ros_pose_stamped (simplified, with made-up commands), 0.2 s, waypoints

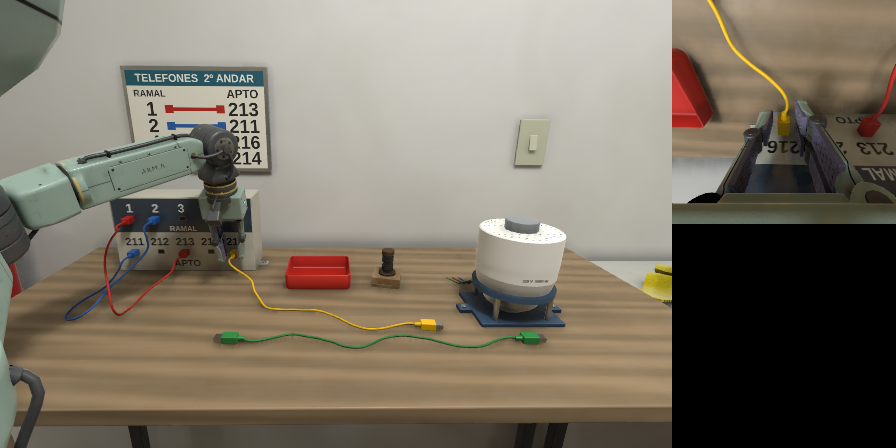R 854 84 65, 24 3 -97, -16 99 -1, 28. Base. Camera 134 -243 362, 95 12 -29, 13 -99 1
pose: {position: {x: 0.8542, y: 0.0843, z: 0.0652}, orientation: {x: -0.078, y: 0.989, z: 0.007, w: 0.124}}
gripper: {position: 0.0279}
base: {forward: 0.0000, left: 0.0000, turn_left: 0.000}

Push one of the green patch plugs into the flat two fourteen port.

pose: {position: {x: 0.8300, y: 0.0756, z: 0.0895}, orientation: {x: -0.077, y: 0.989, z: 0.011, w: 0.122}}
gripper: {position: 0.0339}
base: {forward: -0.0005, left: -0.0007, turn_left: 0.000}
